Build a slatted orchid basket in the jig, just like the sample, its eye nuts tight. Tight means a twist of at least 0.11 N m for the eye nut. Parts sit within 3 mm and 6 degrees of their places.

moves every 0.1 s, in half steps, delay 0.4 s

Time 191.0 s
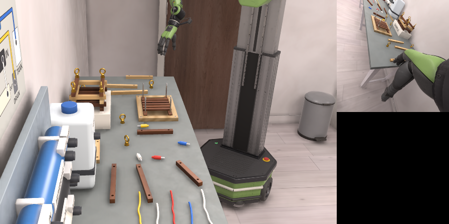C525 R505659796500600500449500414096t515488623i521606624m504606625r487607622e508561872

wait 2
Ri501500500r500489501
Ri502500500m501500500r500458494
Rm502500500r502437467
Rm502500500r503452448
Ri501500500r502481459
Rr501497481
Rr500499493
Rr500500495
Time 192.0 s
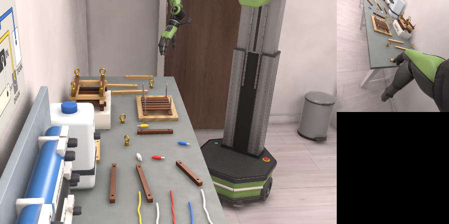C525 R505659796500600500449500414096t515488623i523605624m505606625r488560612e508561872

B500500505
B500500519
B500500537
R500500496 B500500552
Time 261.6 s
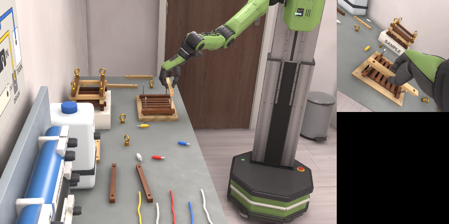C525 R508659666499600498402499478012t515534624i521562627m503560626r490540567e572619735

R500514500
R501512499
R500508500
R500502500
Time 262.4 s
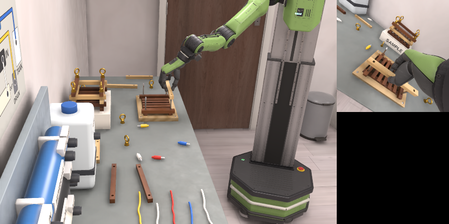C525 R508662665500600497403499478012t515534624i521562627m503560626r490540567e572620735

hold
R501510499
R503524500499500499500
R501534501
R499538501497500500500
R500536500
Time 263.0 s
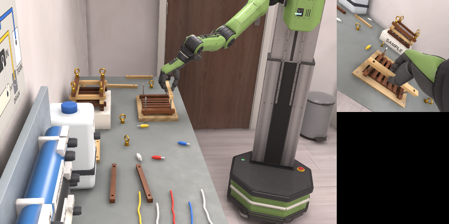C525 R507662665500600497403499478012t515534624i521562627m503560626r490540567e572620735

R501534501499498499500
R501528501
R500522500499500499500
hold
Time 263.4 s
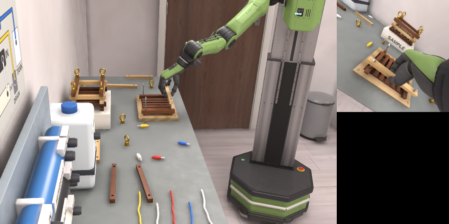C525 R508670665500600496403499477012t515534624i521562627m503560626r490540567e573621735

R500502500
hold
hold
Rt499501500i500499500m501499500
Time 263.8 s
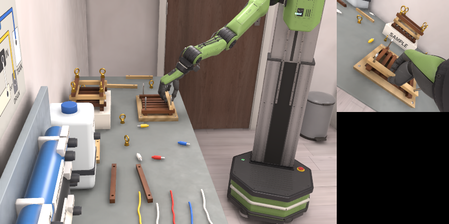C525 R508675665502600495403500477012t515534624i521562627m503560626r490540567e574621734

R500498500t501500500i500500501m500499500
R500494500t500499500i500501500m500501500
R500490500t500498499i499503499m499503499
R500474500501500501500t500497499i499504499m499504499
R501456501501502501500t500493500i500509499m500508500
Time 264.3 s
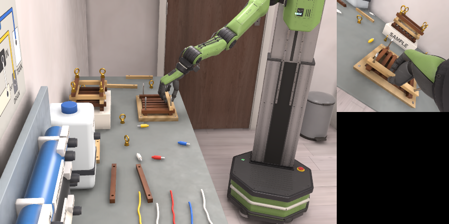C525 R508675665501600495403500477013t515533625i521562627m503560626r490540567e574621734

R500432503503504503500t500492500i502507499m502508500
R497420511503508503500i503504499m503505500
R493436535503518500500
R487464561503530500500
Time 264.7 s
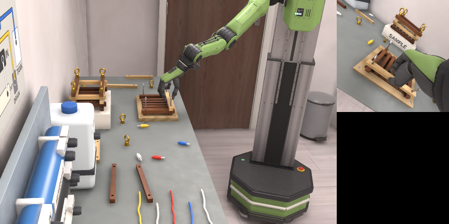C525 R508671665501600496403500477020t515530624i520566626m502564625r490540567e574621734

R484484572503536500500i501499500m501500500
R484488572501536501500
R486488572501536501500
R489486572501536504500
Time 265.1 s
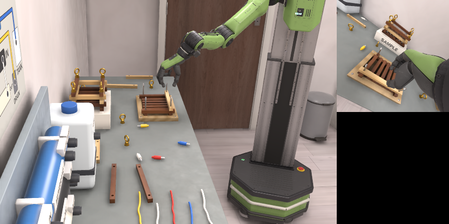C525 R506658670499600497401499487033t515523624i523571625m505570626r490540567e571620737

R492486572500538506500
R493486571501536507500
R494486568501536507500
R494486565501536507500
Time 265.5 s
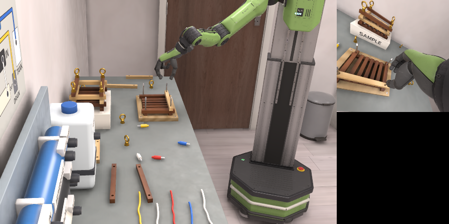C525 R503655686497600498401497514032t515523624i524570625m506570626r490540567e567620746

R496490562501536507500
R498492558503536506500
R497498554501536504500
R495504549501536501500
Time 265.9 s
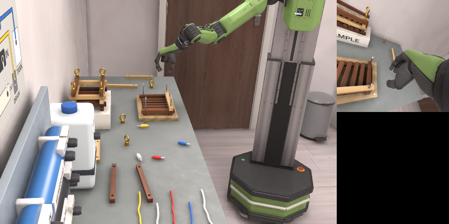C525 R501652700492600500409492540032t515523624i524570625m506570626r490540567e564620754

R497516542503536497500
R498526533501534493500
R503534520502530487500
R507536510500522486500
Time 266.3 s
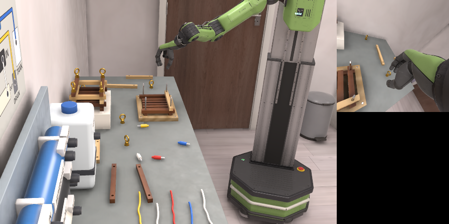C525 R500651712488599503423489562032t515523624i524570625m506570626r490540567e562618759

R506524503500512492500
hold
hold
R501500501
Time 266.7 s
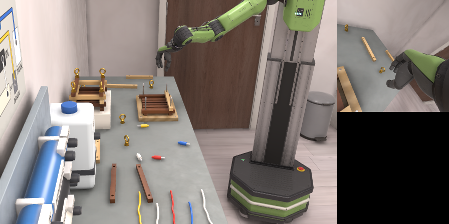C525 R500657718496600506439493579032t515523624i524570625m506570626r490540567e562617755

hold
hold
B502500499
B508500494
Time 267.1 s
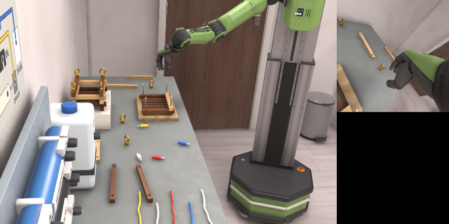C525 R500659718498600506441494581032t515523624i524570625m506570626r490540567e562617753

B517500487
B527499479
R499502496501500499500 B537499473
B544499468
B551498463
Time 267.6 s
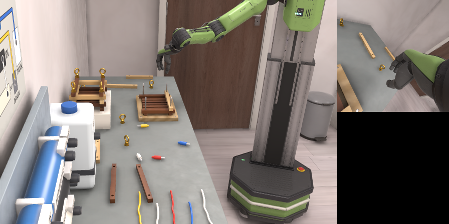C525 R500659718498600506442494581032t515523624i524570625m506570626r490540567e562617752

R500500500 B557498457
B563497455
R498502499 B567497453
B570497450
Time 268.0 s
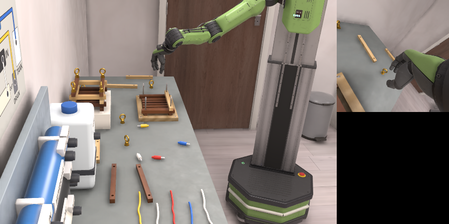C525 R492659717499600506447494585032t515523624i524570625m506570626r490540567e556617746

B571497450
B571496449
B570496450
B568497453
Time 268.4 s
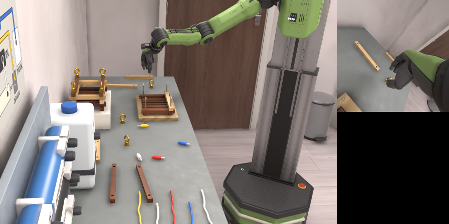C525 R478659717500600507459494591032t515523624i524570625m506570626r490540567e545617738

B565497456
B560497458
B554498462
B546498469
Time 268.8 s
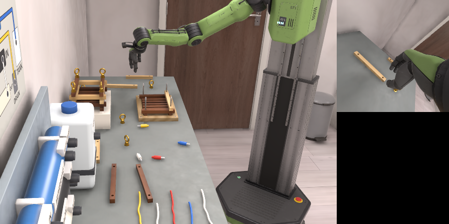C525 R461659719501600507474494596032t515523624i524570625m506570626r490540567e532617730

B538499473
B531499479
B522499486
R502498499 B512499492
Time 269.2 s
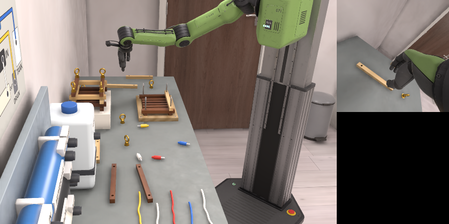C525 R448659722502600507486494599032t515523624i524570625m506570626r490540567e519617723

hold
hold
hold
hold
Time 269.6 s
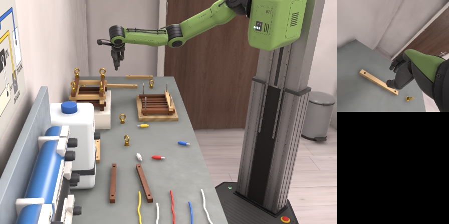C525 R440659724502600506493494600032t515523624i524570625m506570626r490540567e512617721

hold
hold
hold
R501524502t500502500i500498500m500498500
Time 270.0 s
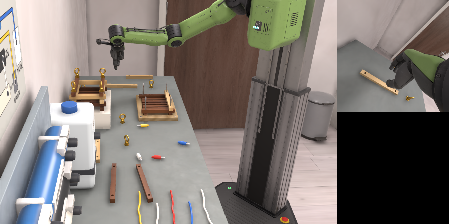C525 R440659724502600506493494600032t515523624i524570625m506570626r490540567e511617720

R501554506498502501500t500503500m500498499r500500499
R498576508t500502500i500499500m500499500
R498580508495502503500t500503500i500498500m500498500
R499576504495500503500t500500501i499500500m500500501
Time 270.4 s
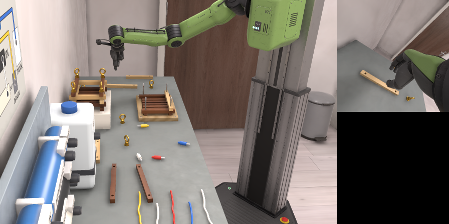C525 R440659724502600506493494600032t515523624i524570625m506570626r490540567e511617720

R500566502495498503500t500499500i500501500
R500550500495498503500i500501500m500501500
R500534498
R500516500
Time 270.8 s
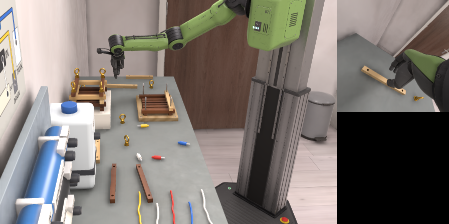C525 R440673725502600504494496600027t515526624i524568625m506568625r490540566e513620718

hold
R500500500500500500500
hold
hold
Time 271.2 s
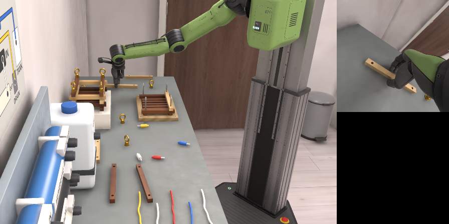C525 R440685725500600501493499600029t515525624i524569625m506569626r490540566e514622716

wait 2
Rt500505501i498497501m498497501
hold
Rt500506500
Rt501507500i499497500m499496500
Ri500497500m500496500
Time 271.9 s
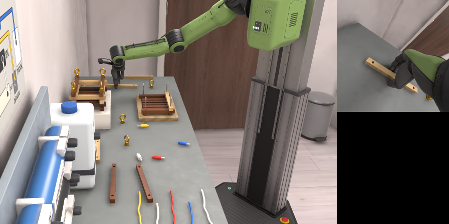C525 R440685726500600500493500600029t515525624i524569625m506569626r490540566e514622715

Ri500496500m500496499
Ri500496500m500495499
Rt500502499i499495499m500495498
Rt499501499i499494498m500495498
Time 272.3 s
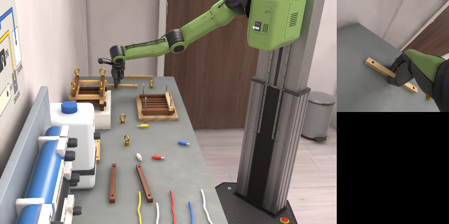C525 R440685726500600500493500600018t516532625i522565626m504565627r490540566e514622715

Rm500494498
Rt499505499
Rt499509498m500495498
R500496500t499512497
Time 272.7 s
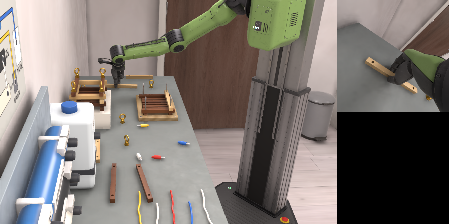C525 R440685726500600500493500600013t516533625i521561626m504561626r490540566e514622715

R500480500502500499500
R499458498504500499500
R500436498506502499500t498506499m501499500
R500424500507502498500t499508498
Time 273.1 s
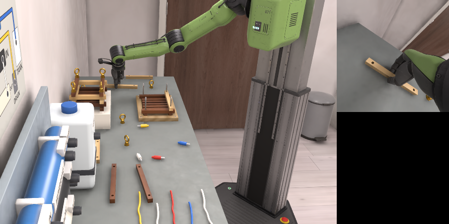C525 R440685726500600500493500600012t515531625i521559625m504558625r490540566e514622715

R500424500t499511497m501498499
R500434500505500497500t500512497m501495498
R502460499t500513496m500494497
R502486499t500513496
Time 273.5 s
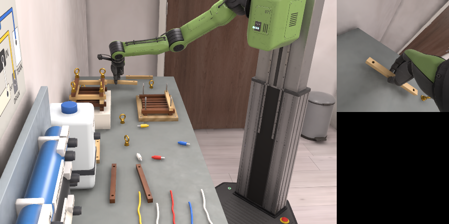C525 R440677725500600503494497600012t515532625i521560626m504559626r490540566e513621718

hold
R500500500
B499500501
B494500504
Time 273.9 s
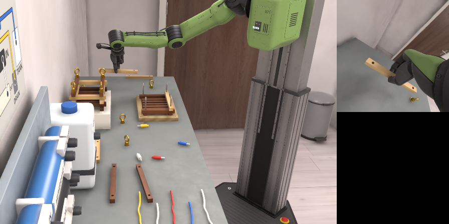C525 R440664725502600506494494600012t514534625i521560626m505561626r490540566e512618720

B483500509
B471500512
B460500512
B451500516
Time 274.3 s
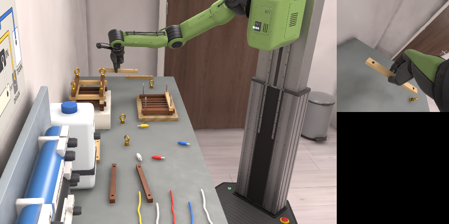C525 R440664725502600506494494600012t514534625i521561626m504561626r490540566e512618720

B443500522
B438500526
R501500498 B434500530
B433500533
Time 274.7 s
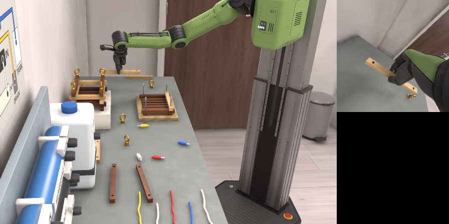C525 R445664722502600507488494599012t514534625i521561626m504561626r490540566e517618721

B435500534
B439500534
B445500531
B452500528
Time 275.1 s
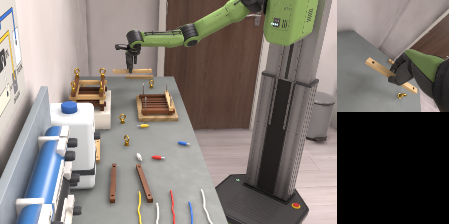C525 R460664726501600507479494598012t514534625i521561626m504561626r490540566e531618732

B462501523
B473501517
R497500498 B485501511
hold
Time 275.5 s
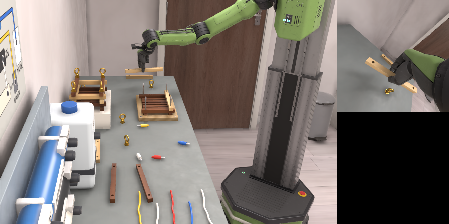C525 R474664730500600506470494595012t514534625i521561626m504561626r490540566e545618742

hold
hold
hold
hold
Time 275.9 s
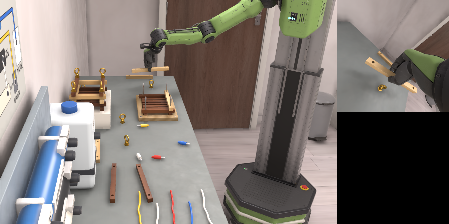C525 R481664733500600506465494594012t514534625i521561626m504561626r490540566e551618748

hold
hold
R496476500503492506500 B500500500
R490452501504484514500
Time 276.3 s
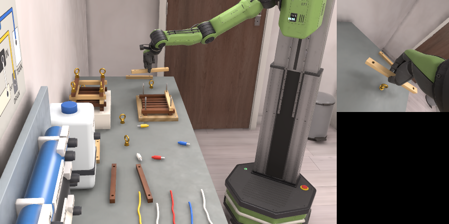C525 R480664731500600506465494594012t514534625i521561626m504561626r490540566e550618747

R491438492504476516500
R495440481504470514500
R497454466503466506500
R498468457502464501500
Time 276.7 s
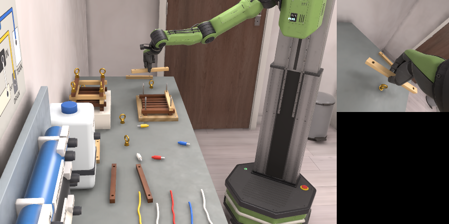C525 R480662731498600507463493593012t514534625i521561626m504561626r490540566e550618748

R498482448501462498500
R497492442499462495500
R495500437499462490500
R496504432499464490500
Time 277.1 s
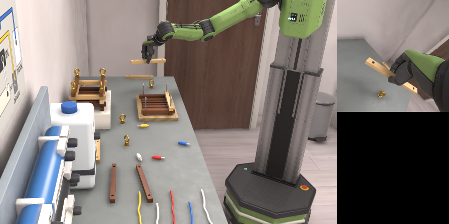C525 R478651728487599508446486583012t514534625i521561626m504561626r490540566e550617755

R496510428497464489500
R495512425497464489500
R496512424497464489500
R498510420499464490500
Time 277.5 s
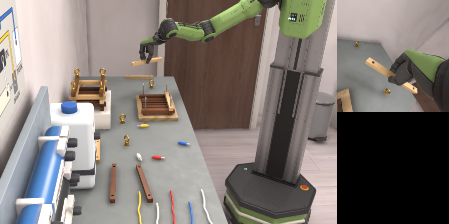C525 R477648716489599505425489565012t514534625i521561626m504561626r490540566e551618752

R499508418498462492500
R500506417499462495500
R504504414498462496500
R507500414498462496500
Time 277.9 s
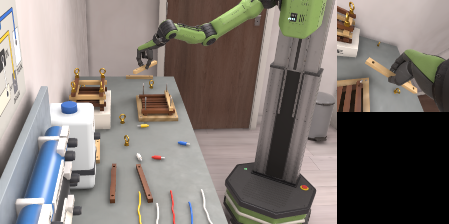C525 R477651701497600502410497543012t514534625i521561626m504561626r490540566e552620742

R509496415498464499500
R510492416497464501500
R510492424499468502500
R508490440499474502500
